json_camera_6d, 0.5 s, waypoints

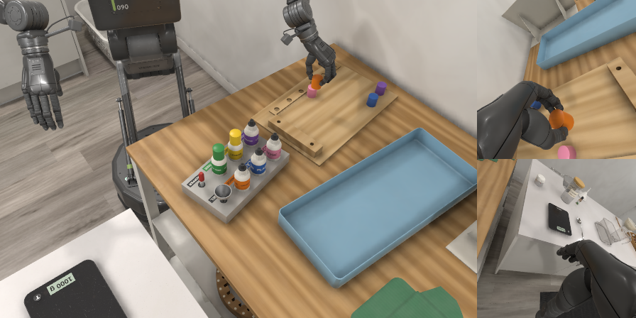R -449 -128 1098, -1 64 77, 22 75 -62, 96, tips 15 -12 123, 21 106 124, 4 106 125, -13 107 122, -28 104 102. L 257 -262 1435, -1 64 77, -84 -42 34, 26, tips 15 -25 124, 23 -66 125, 6 -67 125, -10 -42 56, -22 -42 51. Base. Camera 1081, 0 -64 -77
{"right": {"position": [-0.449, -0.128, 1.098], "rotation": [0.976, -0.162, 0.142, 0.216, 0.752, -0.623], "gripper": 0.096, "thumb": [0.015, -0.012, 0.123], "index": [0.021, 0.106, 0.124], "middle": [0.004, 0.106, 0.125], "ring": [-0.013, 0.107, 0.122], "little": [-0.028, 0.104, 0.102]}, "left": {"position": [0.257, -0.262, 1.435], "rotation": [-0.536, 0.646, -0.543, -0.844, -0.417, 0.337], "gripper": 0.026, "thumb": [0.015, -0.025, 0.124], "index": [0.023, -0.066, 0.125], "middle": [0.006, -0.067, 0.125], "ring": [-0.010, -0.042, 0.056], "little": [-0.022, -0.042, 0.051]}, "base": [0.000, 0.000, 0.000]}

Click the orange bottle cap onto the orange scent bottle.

{"right": {"position": [-0.449, -0.127, 1.098], "rotation": [0.976, -0.163, 0.142, 0.216, 0.751, -0.624], "gripper": 0.096, "thumb": [0.015, -0.012, 0.123], "index": [0.021, 0.106, 0.124], "middle": [0.004, 0.106, 0.125], "ring": [-0.013, 0.107, 0.122], "little": [-0.028, 0.104, 0.102]}, "left": {"position": [0.142, -0.154, 1.302], "rotation": [-0.770, 0.487, -0.413, -0.638, -0.595, 0.488], "gripper": 0.011, "thumb": [0.016, -0.034, 0.122], "index": [0.023, -0.062, 0.124], "middle": [0.006, -0.062, 0.124], "ring": [-0.010, -0.042, 0.057], "little": [-0.021, -0.042, 0.051]}, "base": [0.000, 0.000, 0.000]}
